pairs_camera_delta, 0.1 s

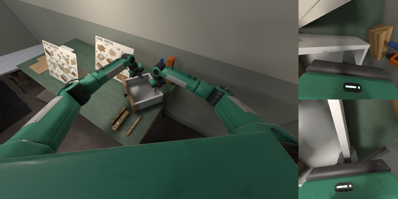R 60 -73 805, -2 59 81, 91 -32 25, 15. L -61 -183 832, 38 39 84, 84 -53 -13, 0. Base. Head -6 55. Camera 670, 0 -56 -83

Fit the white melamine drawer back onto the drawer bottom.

R: position x=+1 y=+2 z=+1 rotation rx=-0.9 ry=+0.1 rz=-0.1 grip=-15 | L: position x=+2 y=+4 z=-2 rotation rx=+0.1 ry=-0.1 rz=+0.0 | base forward=+0 left=+0 turn_left=+0.0
